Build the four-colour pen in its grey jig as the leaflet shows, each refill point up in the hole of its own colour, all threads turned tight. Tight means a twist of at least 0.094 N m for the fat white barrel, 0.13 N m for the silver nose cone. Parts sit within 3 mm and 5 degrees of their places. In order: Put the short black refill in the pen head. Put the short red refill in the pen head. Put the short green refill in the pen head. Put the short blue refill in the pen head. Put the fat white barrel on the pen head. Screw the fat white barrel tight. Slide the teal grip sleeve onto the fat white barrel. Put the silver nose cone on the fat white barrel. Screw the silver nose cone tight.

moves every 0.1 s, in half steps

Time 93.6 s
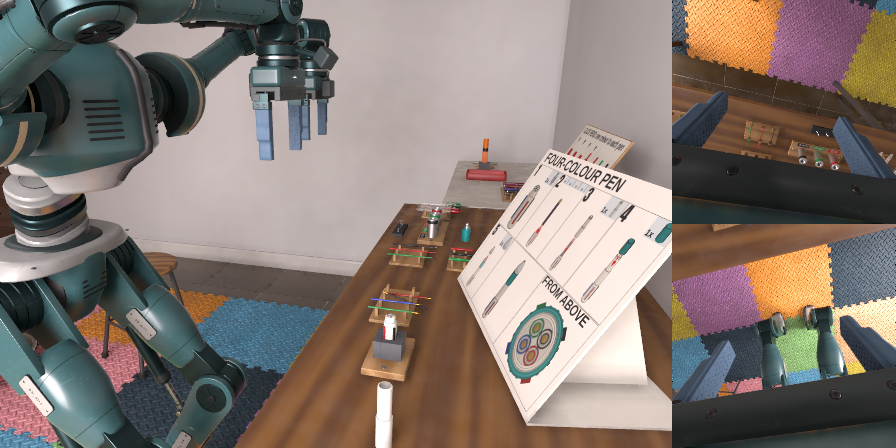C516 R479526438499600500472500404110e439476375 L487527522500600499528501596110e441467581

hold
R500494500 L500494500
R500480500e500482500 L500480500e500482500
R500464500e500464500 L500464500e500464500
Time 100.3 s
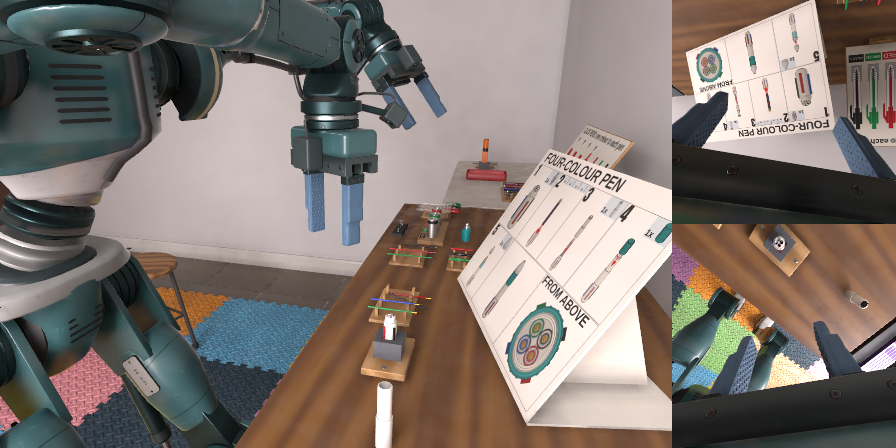C516 R499544387500600500560500420060e466483320 L542512459555577469562487578110e460465530

L555468484498534443500e486534519
L547462480499536442500e488538518
L537456472501538438500e492536513
L525450466504540434500e493538512
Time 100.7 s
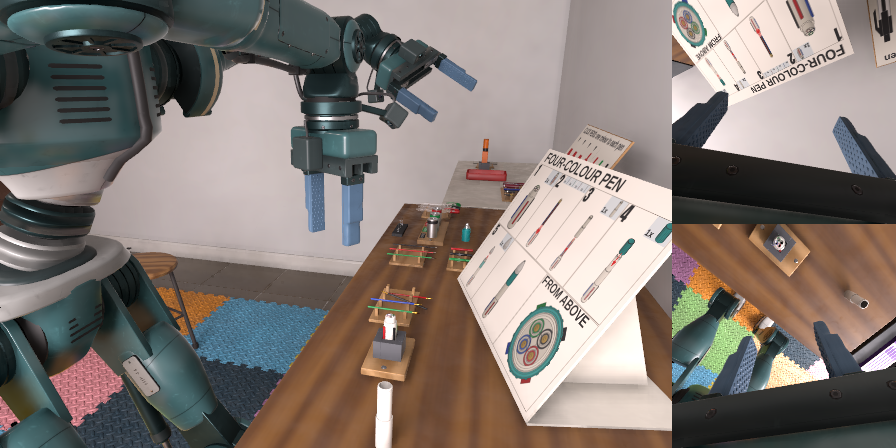C516 R499544387500600500560500420060e466483320 L551503454573547450568456558110e458473534

L511448459506542431500e495544513
L496446455508544427500e496548512
L480446453511544420500e498550508
L467448452515542412500
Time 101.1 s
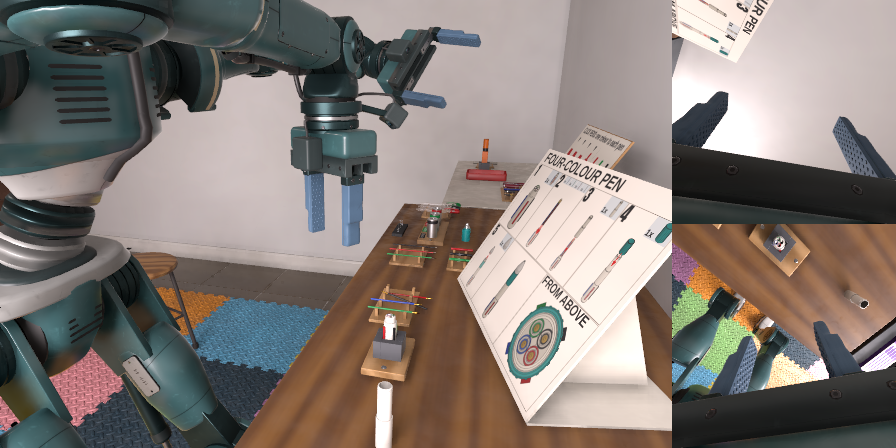C516 R499544387500600500560500420060e466483320 L549491444569507428545417534110e457482536

L460456455522540405500
L458468461529534400500
L459486465533528400500
L457504466534524401500e522548490
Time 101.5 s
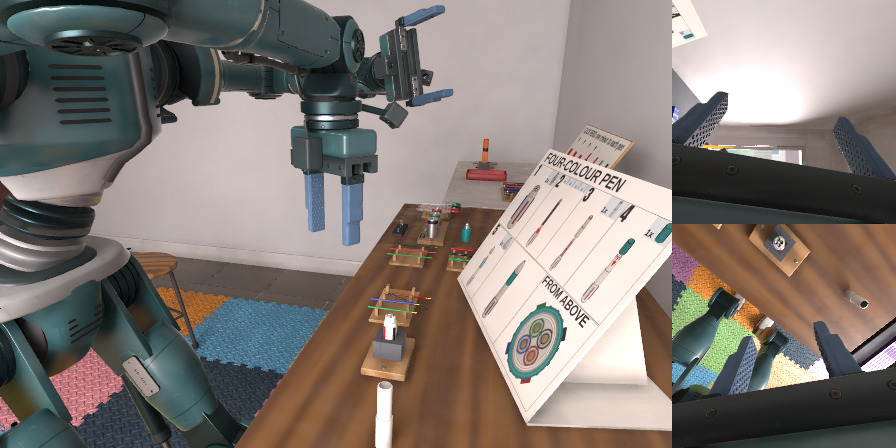C516 R499544387500600500560500420060e466483320 L539485436544481412477403510110e459495536

L451520461534524401500e526544485
L447534454536526400500e531542481
L446554452535528403500e532538480
L444566454534532404500e536536475
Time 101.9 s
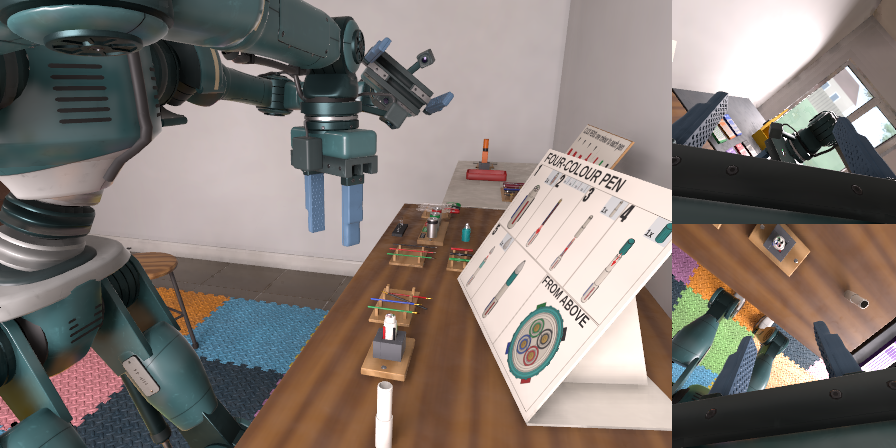C516 R499544387500600500560500420060e466483320 L527494426510484402416446500110e466504532

L442578455533536407500e538528474
L443588459533540410500e540524470
L447596468532544413500e540518470
L455604477532548415500e542514466
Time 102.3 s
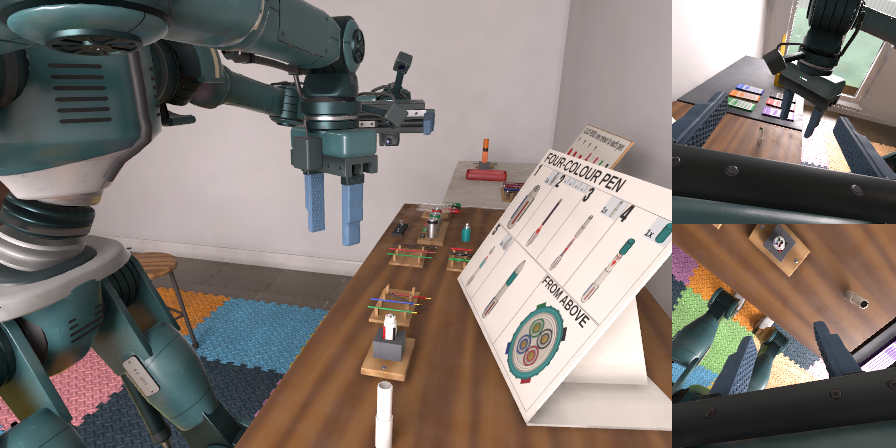C516 R499544387500600500560500420060e466483320 L515514417477512403404510524110e474510526

L464604486531552421500e542510466
L472602498530554426500e541506465
L482600510531556432500e540500466
L492594520530556438500e536494468
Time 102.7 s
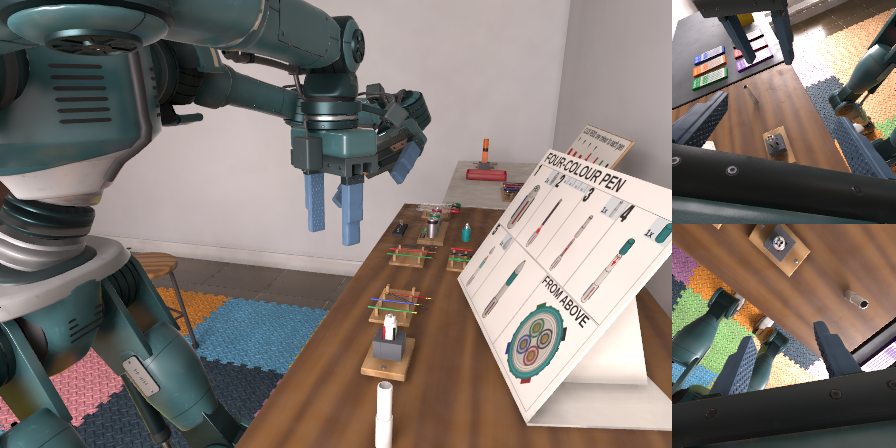C516 R499544387500600500560500420060e466483320 L510537417458551424440547565110e483511518

L502584528530554445500e535492466
L514574534531554450500e532490469
L522564539532552454500e532488466
L527550542532548461500e529488468
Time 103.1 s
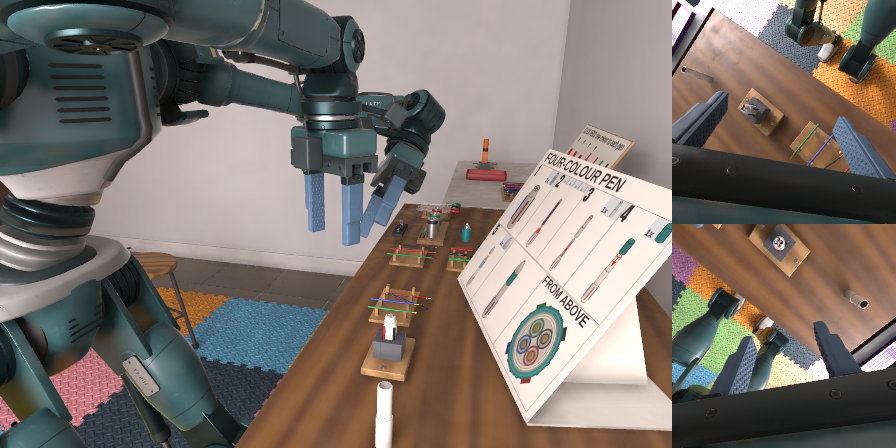C516 R499544387500600500560500420060e466483320 L514553425460581457490543590110e490509511

L530538545531544467500e524486474
L534528542528542471500e522484475
L534520540527538476500e519484478
L532512536525532480500
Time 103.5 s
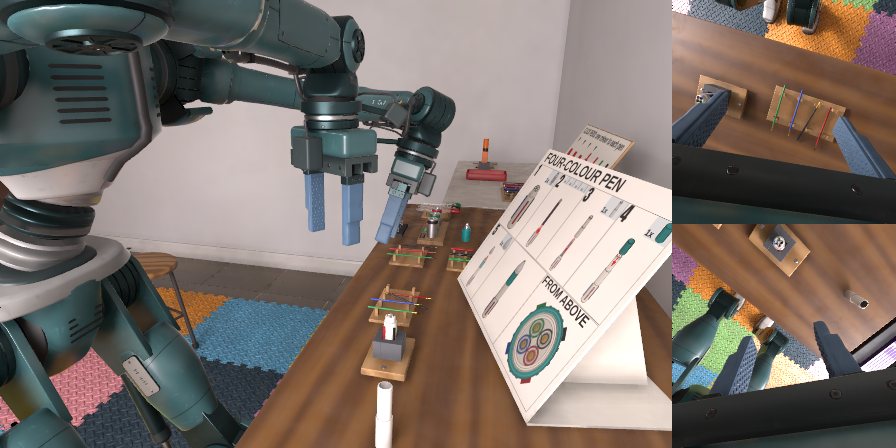C516 R499544387500600500560500420060e466483320 L522559434470595487525521594110e495506505

L530506533523526484500
L526502528520522486500
L523500523517518489500
L517500518514514493500
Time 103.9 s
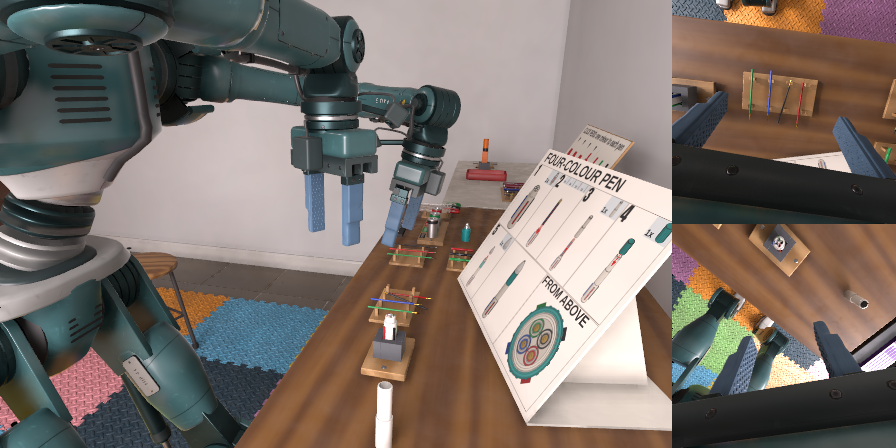C516 R499544387500600500560500420060e466483320 L527559440479598505541504591110e498504501

L512498511511510495500
L507498507
L502500503502502499500
hold
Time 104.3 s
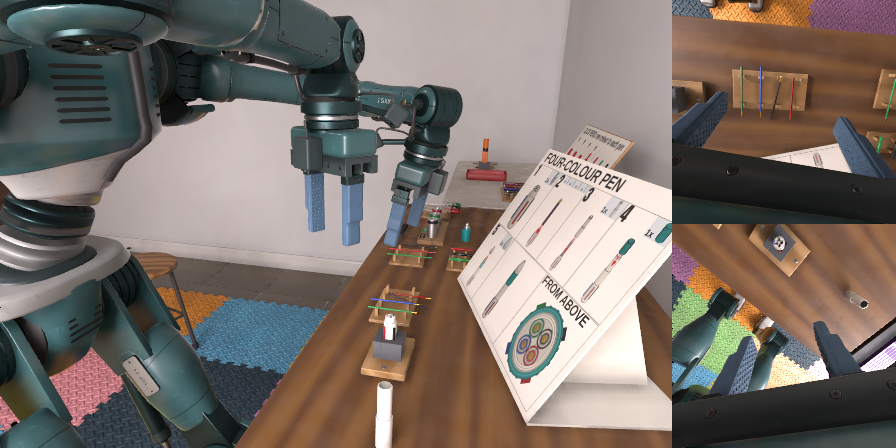C516 R499544387500600500560500420060e466483320 L529559441482598509545500589110e499503500

L499500498
hold
L500502500500500500460
L502512499500500500460
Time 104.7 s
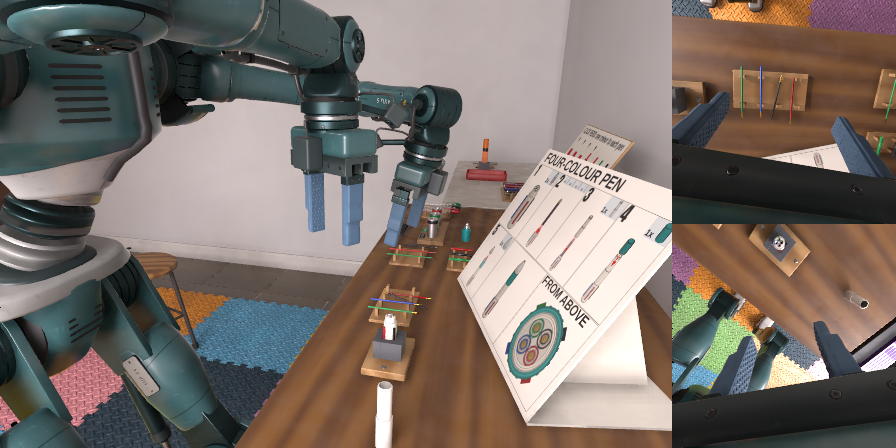C516 R499544387500600500560500420060e466483320 L529560441482598509545500589102e499503500

L502528499500500500460
L502554499500500500460
L502574499500500500460
L501578502500500500460
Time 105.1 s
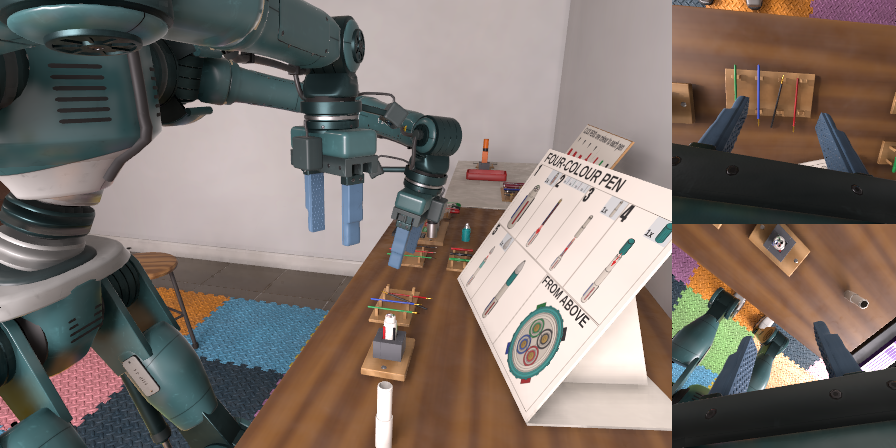C516 R499544387500600500560500420060e466483320 L529573440481598509545500589066e499508499

L497568502499500498460
L496546501499500498466
L497526502
hold
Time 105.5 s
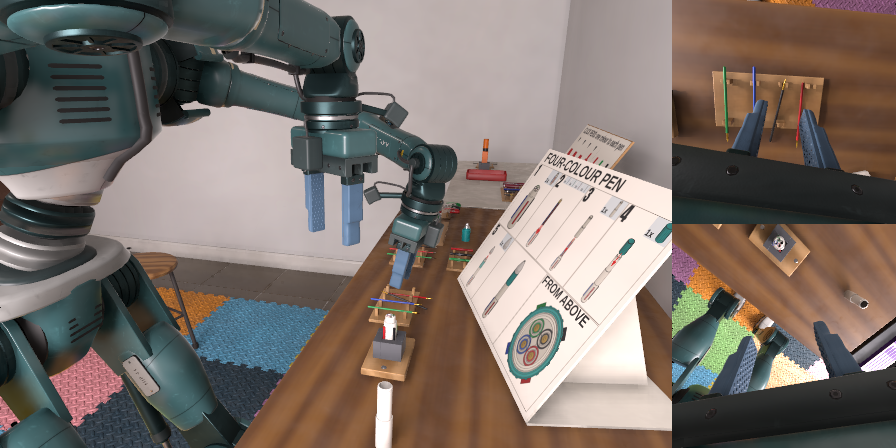C516 R499544387500600500560500420060e466483320 L528582441482598509545500589030e498512498

hold
hold
L502504496500500500485
L503510493
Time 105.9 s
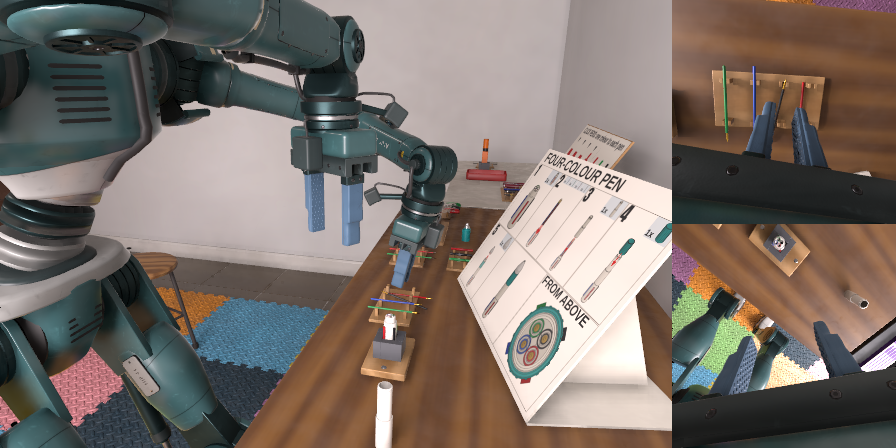C516 R499544387500600500560500420060e466483320 L529582440482598509545500589019e498512498

L503518493
L501524494
L499524496
L497520499
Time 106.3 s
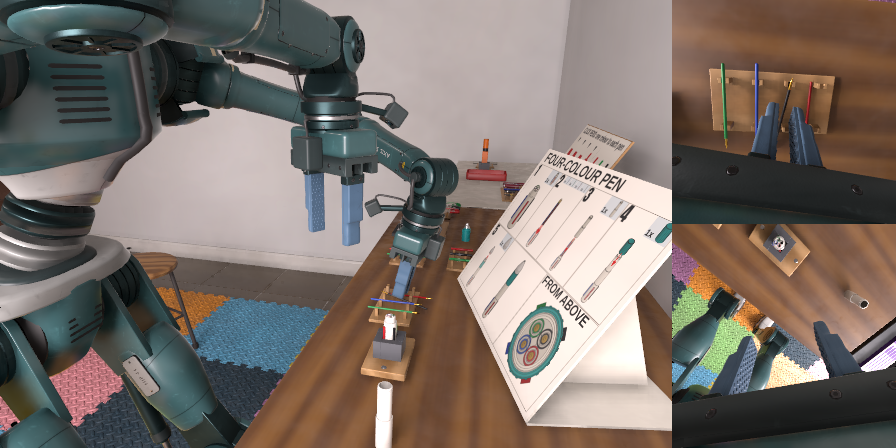C516 R499544387500600500560500420060e466483320 L529587439481598509545500589013e498515496

L498514501
L498510501
L498506501
L498502501501498502500
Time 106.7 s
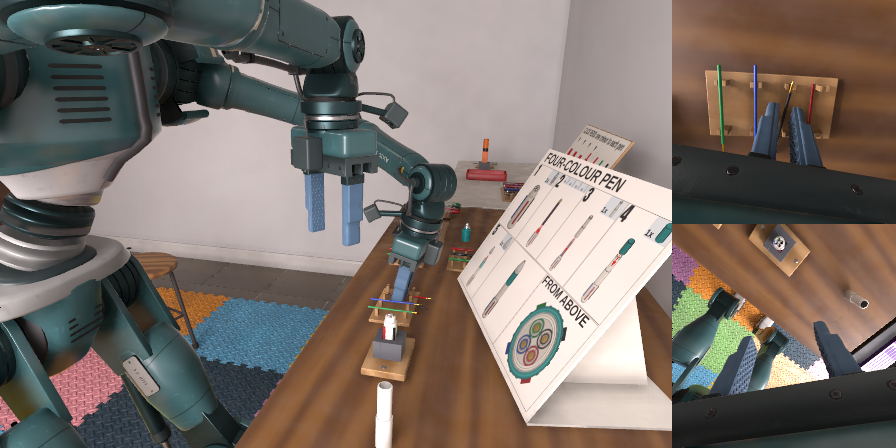C516 R499544387500600500560500420060e466483320 L528589439481598509545500589013e498515495

hold
L500500500500500500487
hold
hold
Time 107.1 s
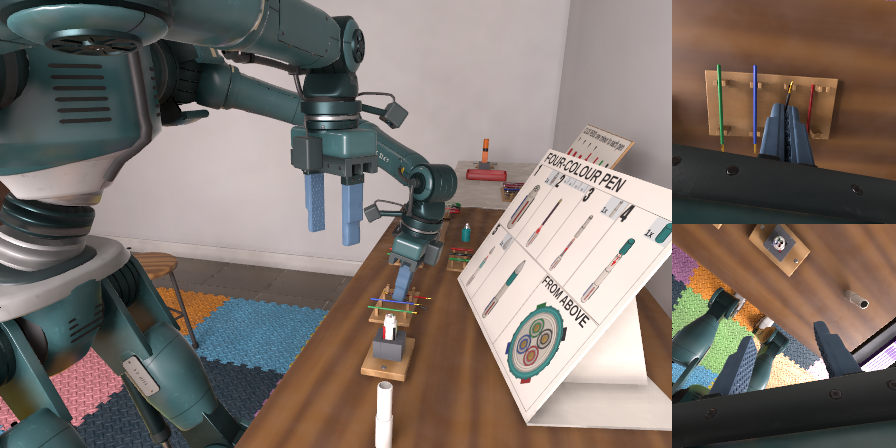C516 R499544387500600500560500420060e466483320 L528589439481598509544500590002e498516495

hold
hold
hold
L502490499
L502478496499498498500
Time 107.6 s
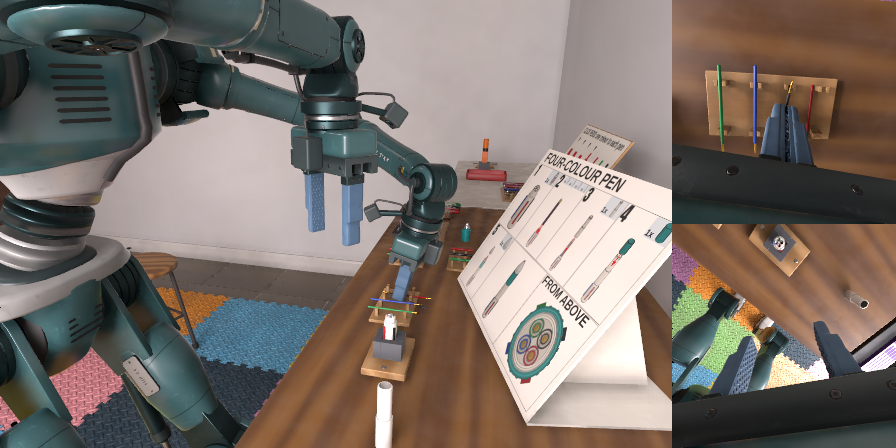C516 R499544387500600500560500420060e466483320 L529588439481598509544500590002e498515495

L500464493494486495500
L498452489486472490500
L496452483478452486500
L493456478470434484500e463480566
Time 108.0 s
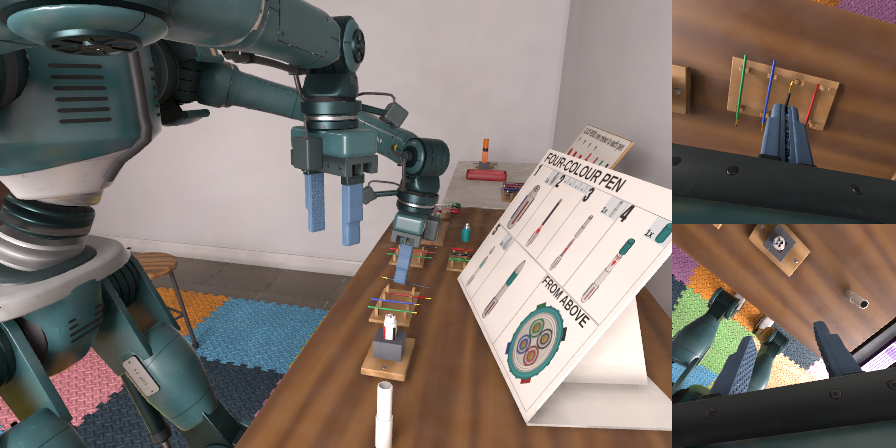C516 R499544387500600500560500420060e466483320 L528579437488599496524507597002e495512503

L487462475462428487500
L487464470459428489500
L486468469455428494500
L486470466452430501500
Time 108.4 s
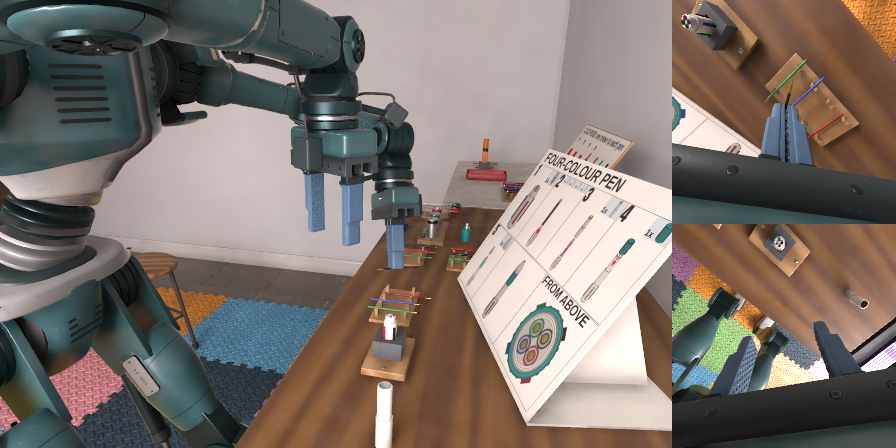C516 R499544387500600500560500420060e466483320 L525570431506593463472537588002e485509517

L485474464448432506500
L484478462445434511500
L485478460441440516500
L486480459440446519500
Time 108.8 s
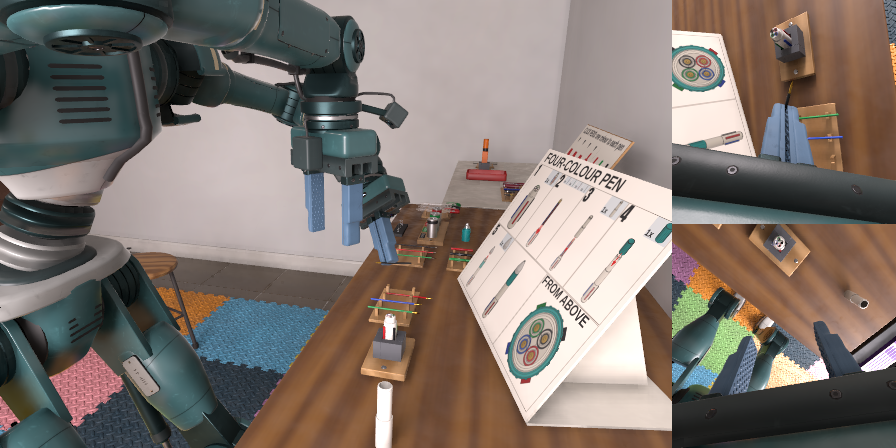C516 R499544387500600500560500420060e466483320 L521564423523572434433560543002e475509525

L488482462441452521500
L488486465445460523500
L490488464448466523500
L490490461448472523500
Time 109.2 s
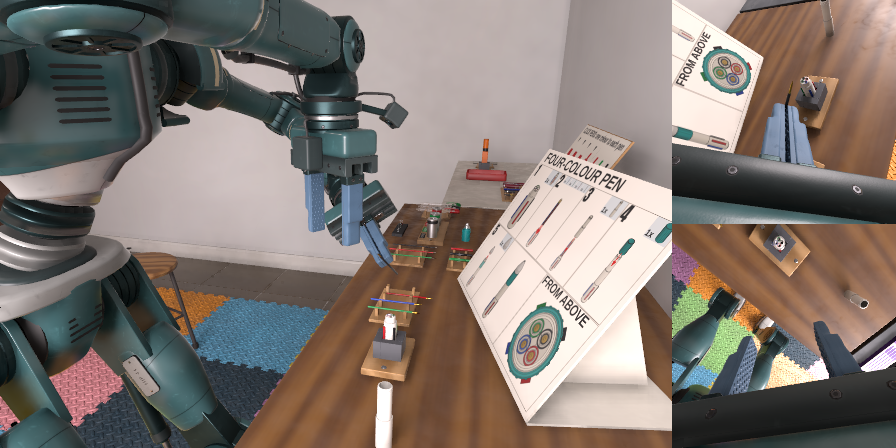C516 R499544387500600500560500420060e466483320 L519561416534549420417556499002e470516527

L488492462448476523500
L489494459443478527500
L493496454435478532500
L497498453438482530500
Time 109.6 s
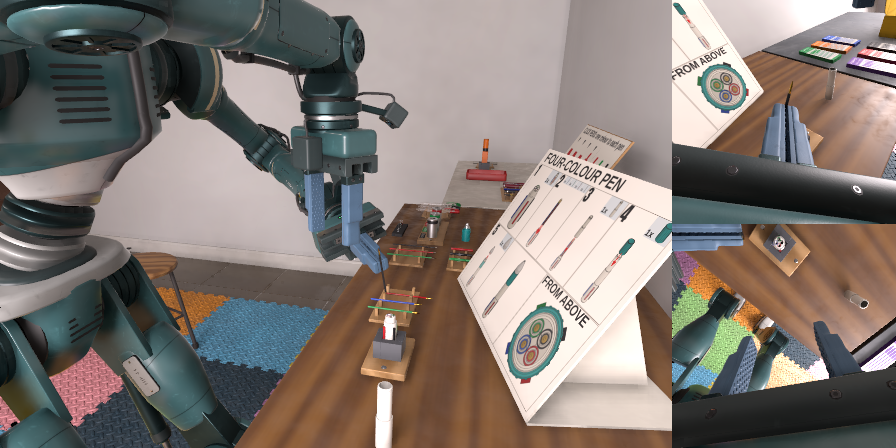C516 R499544387500600500560500420060e466483320 L517558406543515411411523461002e458537521

L503500454449488525500
L507502461470494516500
L510506469487498506500
L509506477
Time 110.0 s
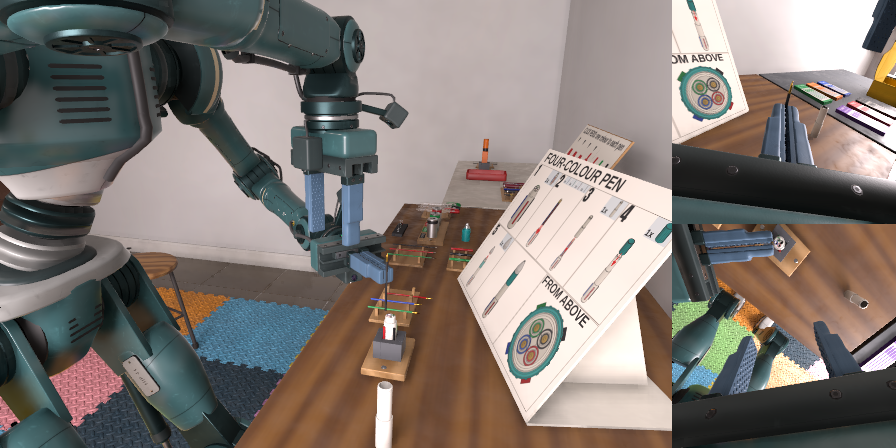C516 R499544387500600500560500420060e466483320 L518559398547498412412500453002e455549512

L507502485
hold
hold
hold
hold
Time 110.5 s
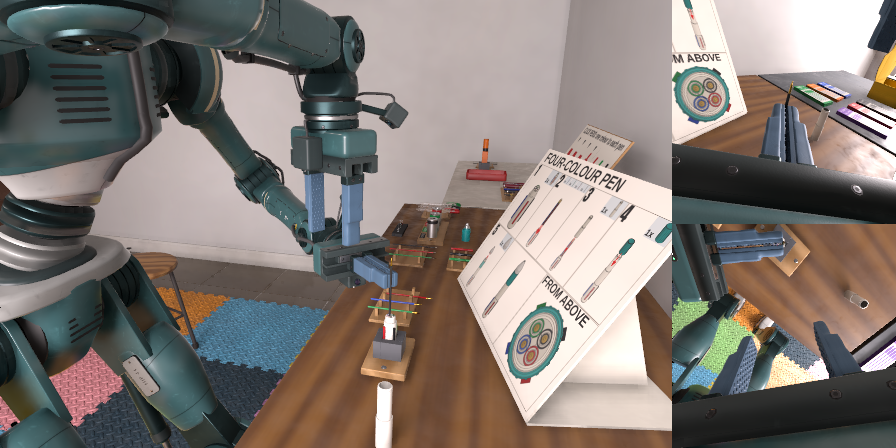C516 R499544387500600500560500420060e466483320 L519559396547498412412500453002e456550510

L504500502
L505502504
L504506502
L503508501
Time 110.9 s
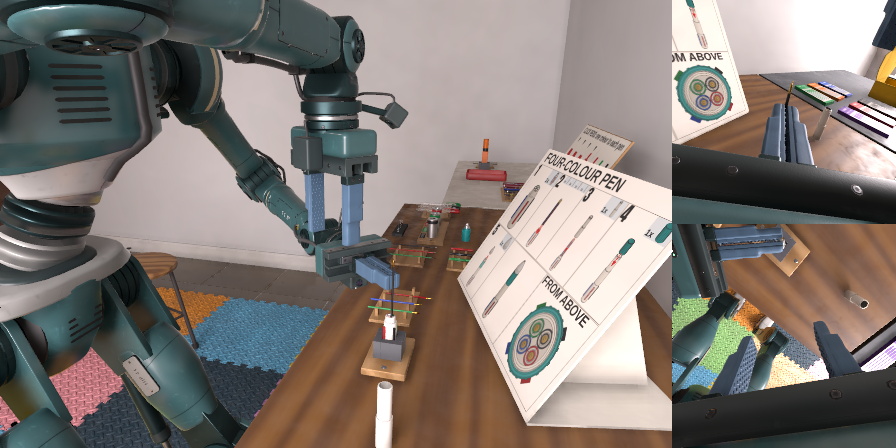C516 R499544387500600500560500420060e466483320 L520560396547498412412500453002e457549510

L501510502
L500510500
L500512500
L500512500
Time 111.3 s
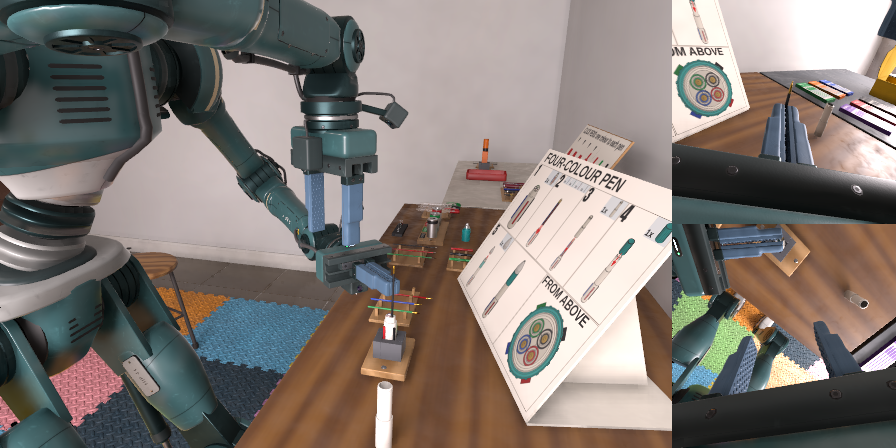C516 R499544387500600500560500420060e466483320 L520562396547498412412500453002e458549510

L500510500
L500510500
L500512500
L500510500
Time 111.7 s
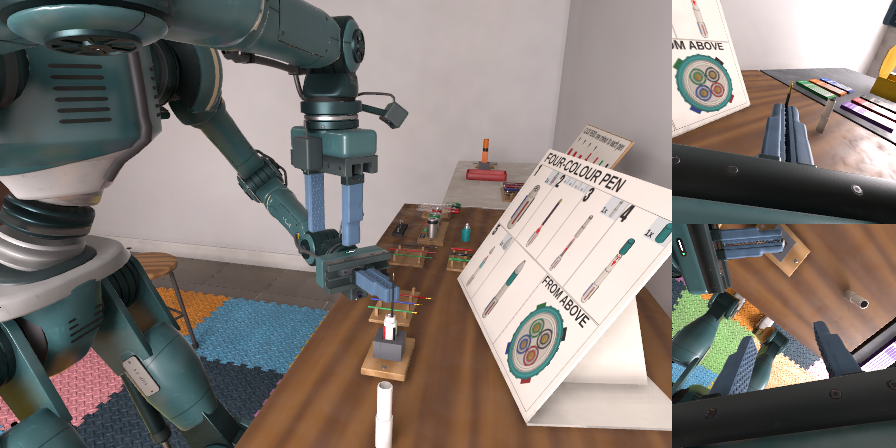C516 R499544387500600500560500420060e466483320 L520565396547498412412500453002e458549510

L500508500
L500506500
hold
L500500500
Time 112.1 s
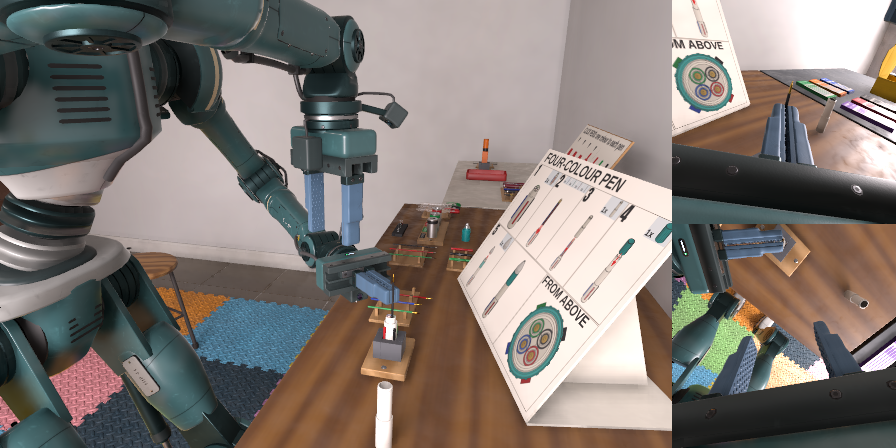C516 R499544387500600500560500420060e466483320 L520565396547497412412500453002e458549509

hold
hold
hold
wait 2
L500500500500500500511
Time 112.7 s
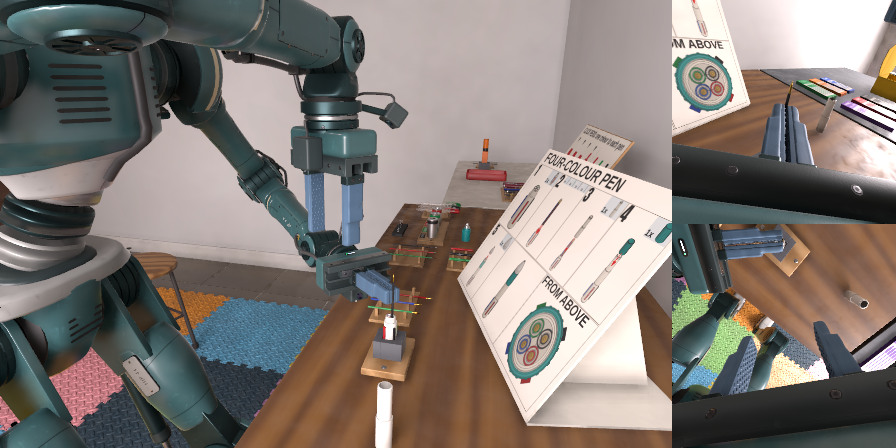C516 R499544387500600500560500420060e466483320 L520565396547498412412500453002e458549509

hold
hold
hold
L498500501
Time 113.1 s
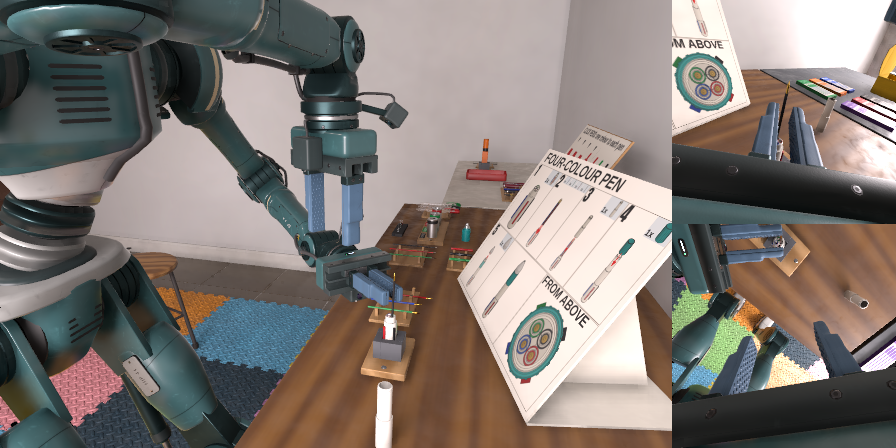C516 R499544387500600500560500420060e466483320 L520565396547498412412500453013e458549509

L499500503
L498500508501500502500
L494498519502500503500
L494498533507500510516
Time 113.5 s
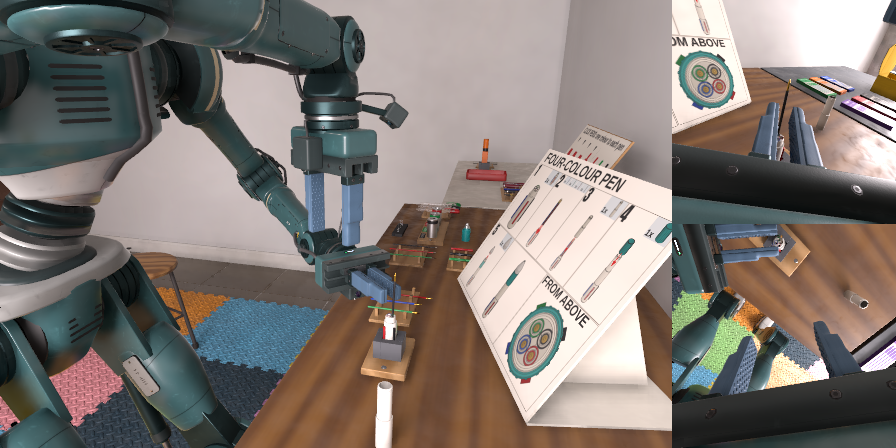C516 R499544387500600500560500420060e466483320 L520565399547499412412499453013e457548511

L501500550517498525500
L507502560527496540500
L514504563537494550500
L522508565540490555500e524450527
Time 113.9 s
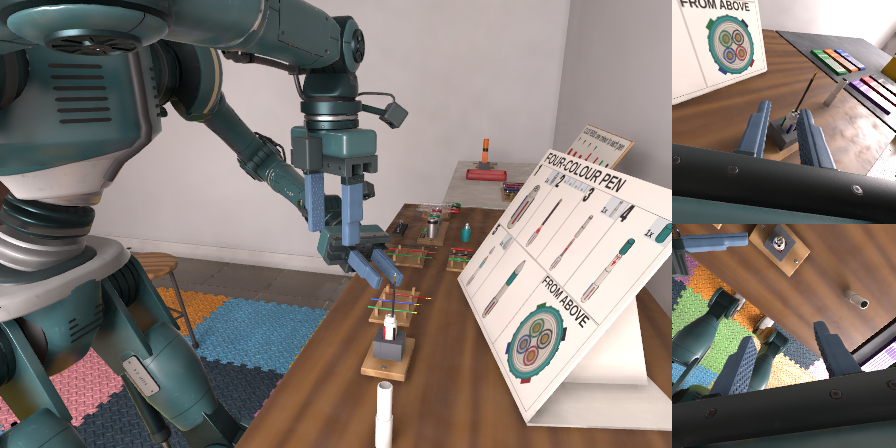C516 R499544387500600500560500420060e466483320 L521566411545530416415485450029e457538521

L528510563543484556500e540456512
L533514562544482554500e548468496
L535514561545478552500e554482480
L533518560548476549500
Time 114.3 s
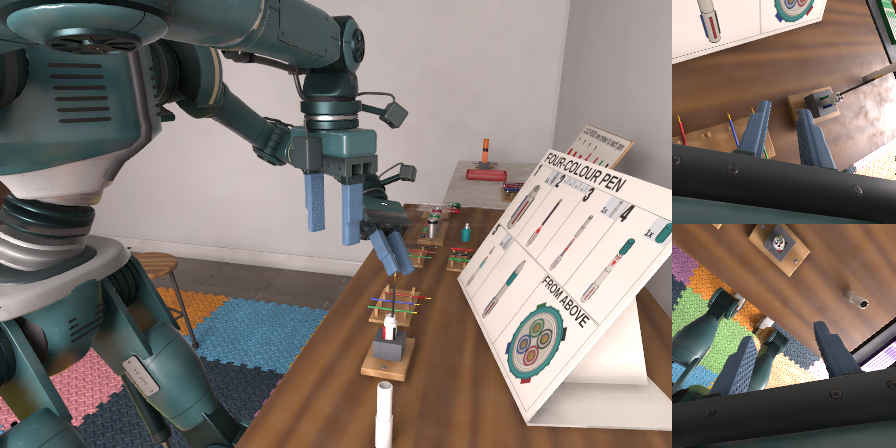C516 R499544387500600500560500420060e466483320 L528569424533571438432472432029e467530521

L532520558549474547500
L533522555549472544500
L533528552552470540500
L531532549551472535500
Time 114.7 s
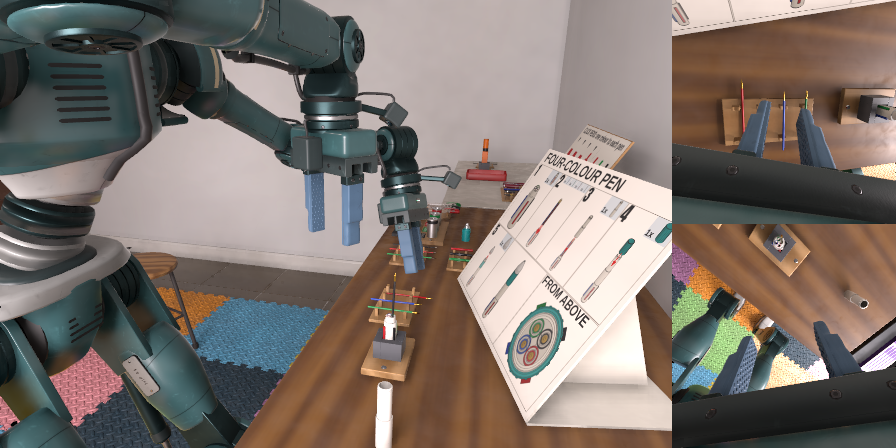C516 R499544387500600500560500420060e466483320 L536574436514596474457483411029e481531509

L525536541544476528500
L521536531532482519500
L512528518518492509500
L506518508507498503500
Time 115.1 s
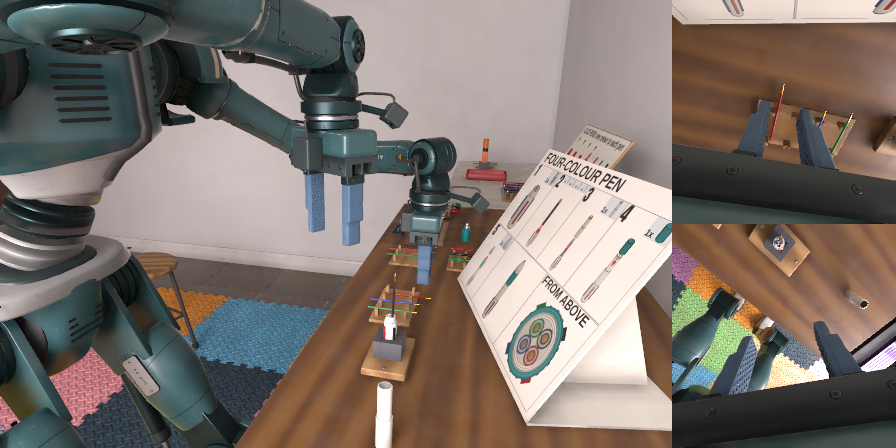C516 R499544387500600500560500420060e466483320 L540581443500600499471499404029e489531498

hold
hold
L500502500
hold
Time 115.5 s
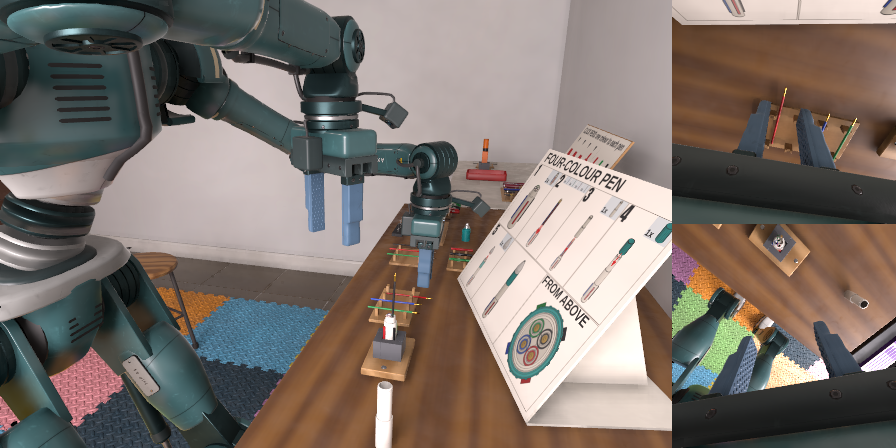C516 R499544387500600500560500420060e466483320 L541582443500600500471500404029e488532498

hold
L500506500500500500484
L501512502
L501522502
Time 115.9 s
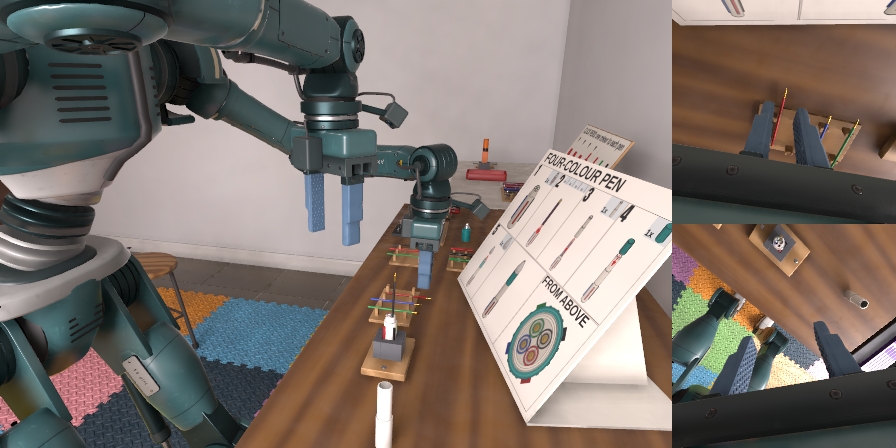C516 R499544387500600500560500420060e466483320 L541584443500600500471500404017e488532498

L501528502
L500528500
L500522500
L500516500
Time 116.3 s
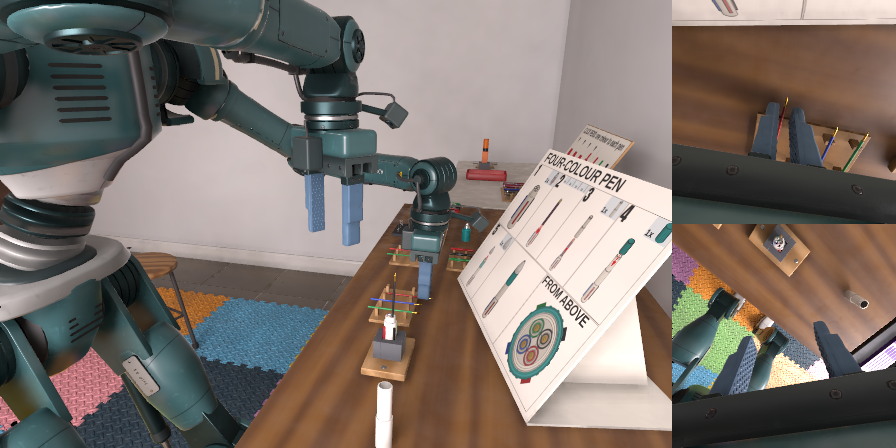C516 R499544387500600500560500420060e466483320 L541589443500600500471500404013e488534497

L500510500
hold
hold
L500500500500500500487
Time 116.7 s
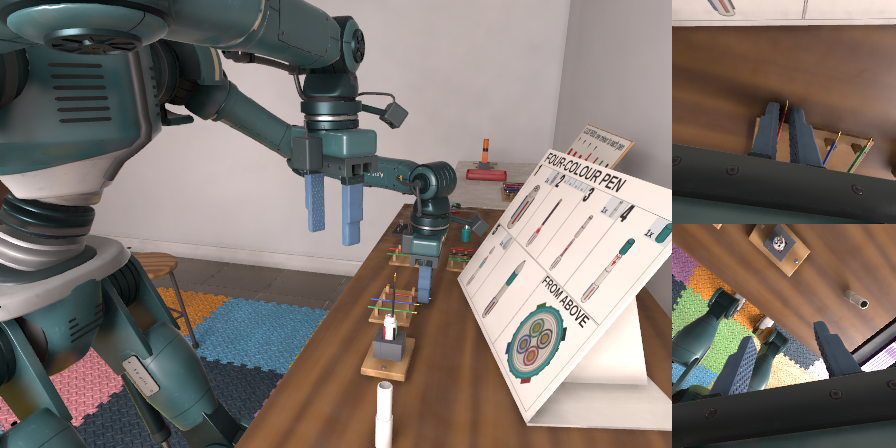C516 R499544387500600500560500420060e466483320 L541591443500600500471500404013e487534497

hold
hold
hold
hold
hold
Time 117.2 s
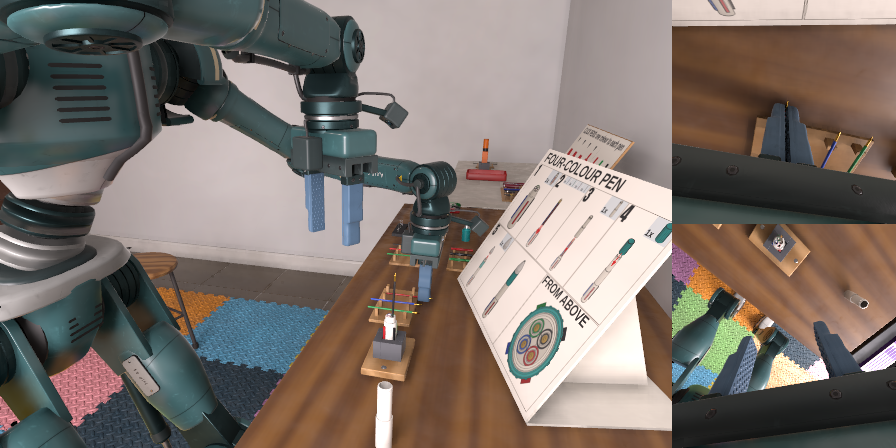C516 R499544387500600500560500420060e466483320 L541591443500600500471500404002e487534497

L500490500
L499476498499502498500
L494454492490506492500
L486438483477512487500
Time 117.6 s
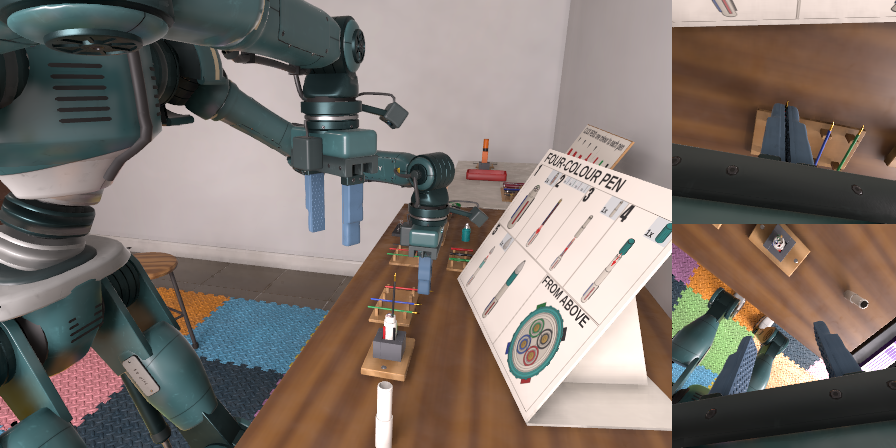C516 R499544387500600500560500420060e466483320 L540585442503600497469498405002e487533499

L476434473463522477500
L470436460450530466500
L464440452446532460500
L461446447447532454500
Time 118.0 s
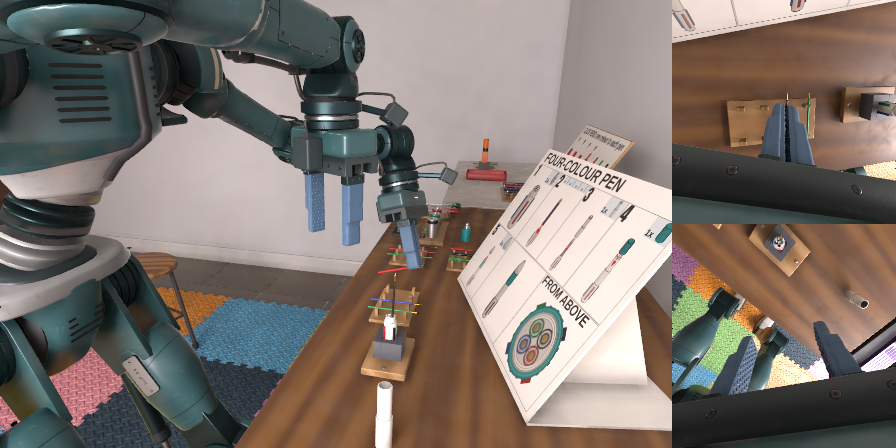C516 R499544387500600500560500420060e466483320 L535572436519592467451480415002e476529516

L460452442450530452500
L460454438451528449500
L459460433450524445500
L458464432453520442500
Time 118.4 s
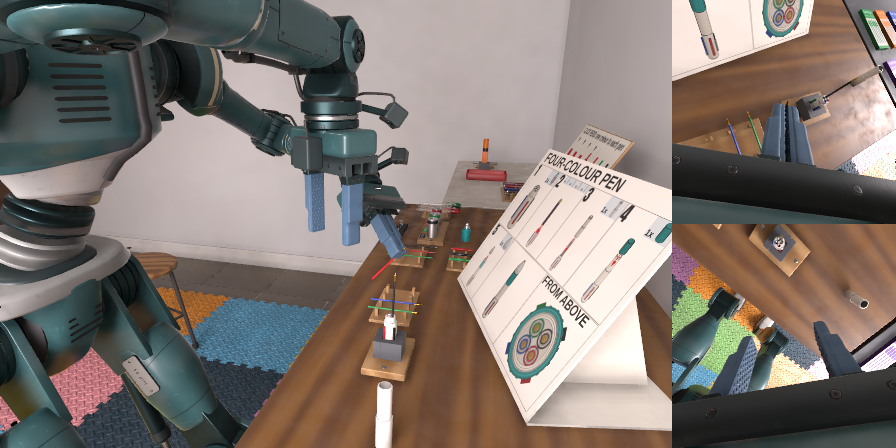C516 R499544387500600500560500420060e466483320 L524560422539556427423477440002e463526526

L460466428455516441500
L465472424456512443500
L476482429464508452500
L489490437475504464500
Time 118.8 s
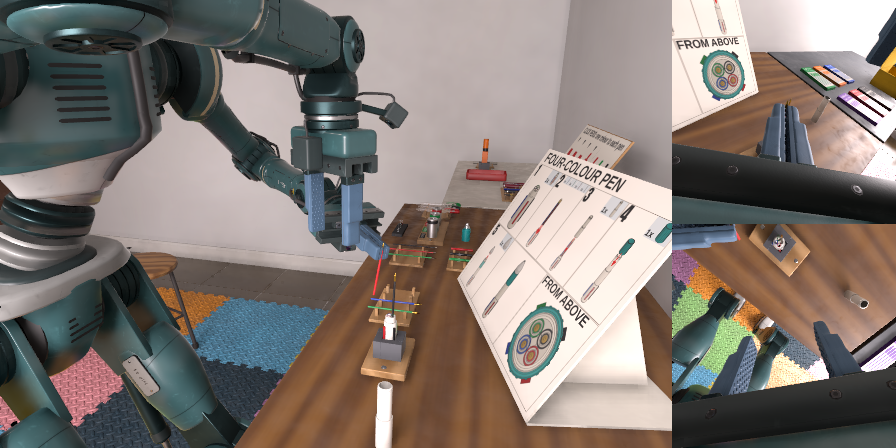C516 R499544387500600500560500420060e466483320 L517554407547512413412495452002e453541520

L499498452486502480500
L506502467495502493500
L508502480
L507504488500500500500
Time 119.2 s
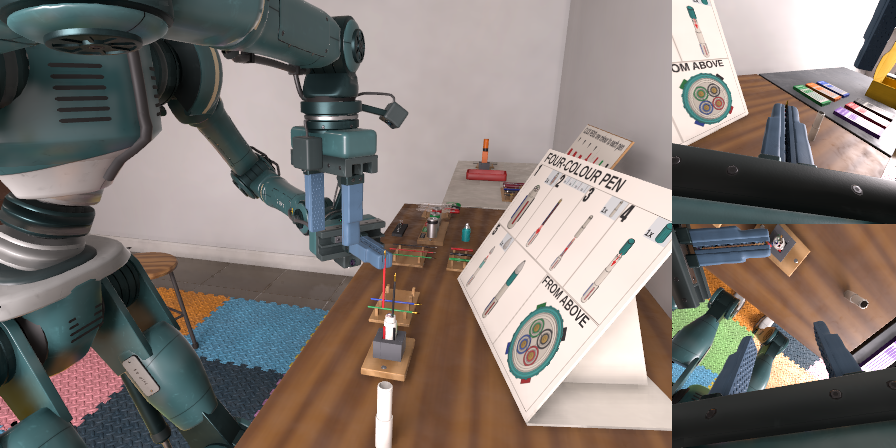C516 R499544387500600500560500420060e466483320 L518553399547502412412500453002e454548513

L503502493
hold
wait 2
L502500499
L502500496
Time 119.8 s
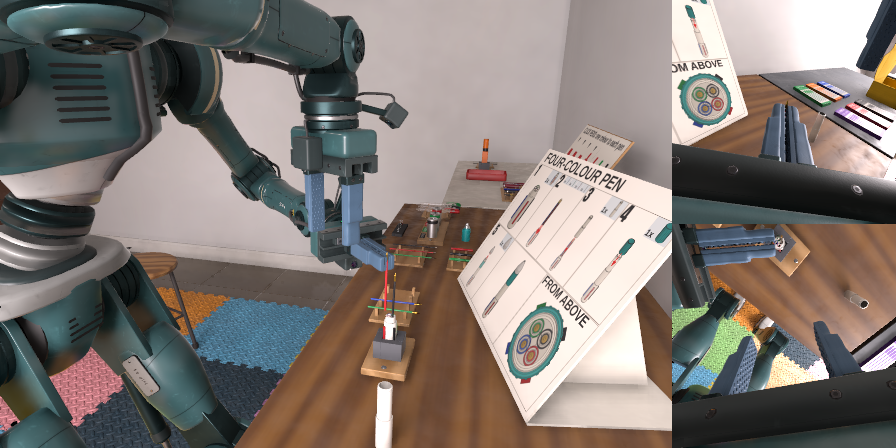C516 R499544387500600500560500420060e466483320 L518553398547502412412500453002e454548512

L503502493
L503504493
L502506496
L502510499
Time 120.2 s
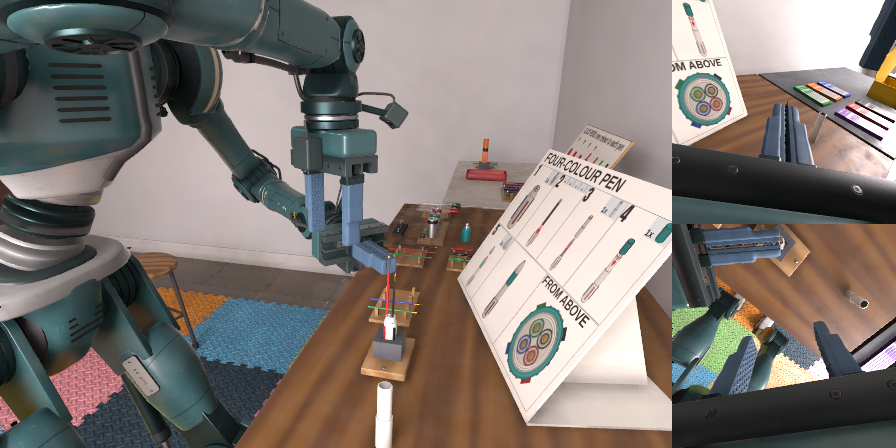C516 R499544387500600500560500420060e466483320 L519554397547502412412500453002e455549511

L500512500
L500510500
L500510500
L500512500
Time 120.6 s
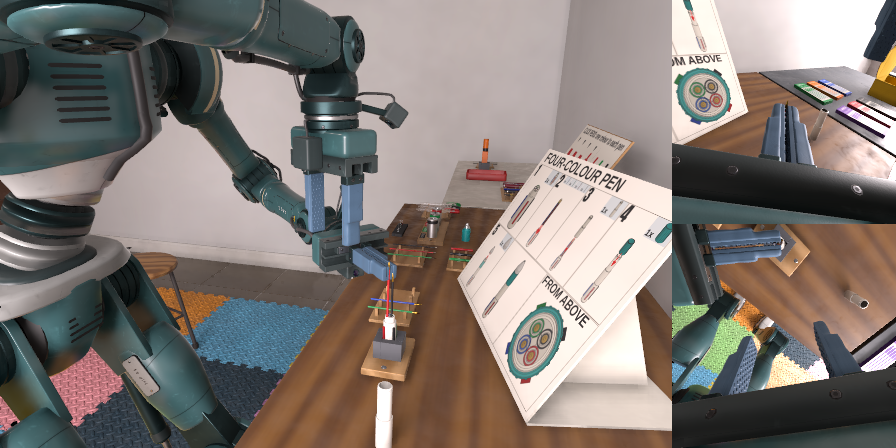C516 R499544387500600500560500420060e466483320 L519557397547502412412500453002e455549510

L500512500
L500510500
L500510500
L500510500
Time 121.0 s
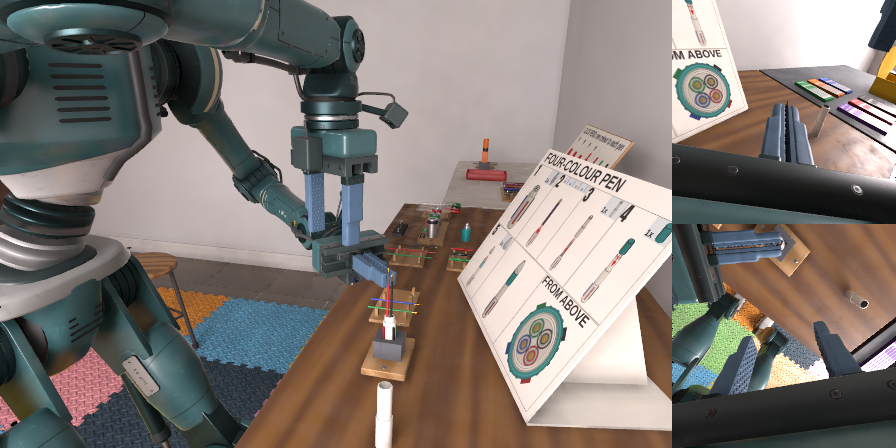C516 R499544387500600500560500420060e466483320 L519559397547502412412500453002e455549510

L500508500
hold
hold
hold
L500500500500500500511
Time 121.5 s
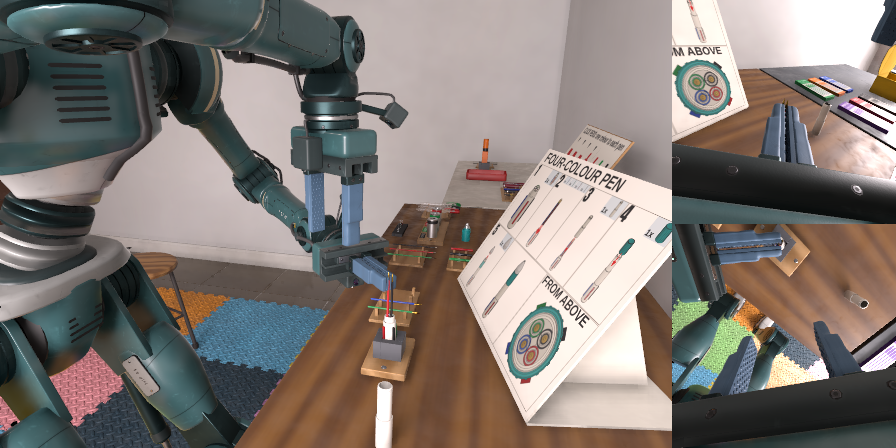C516 R499544387500600500560500420060e466483320 L519560397547502412412500453002e455550510

hold
hold
hold
L498500501
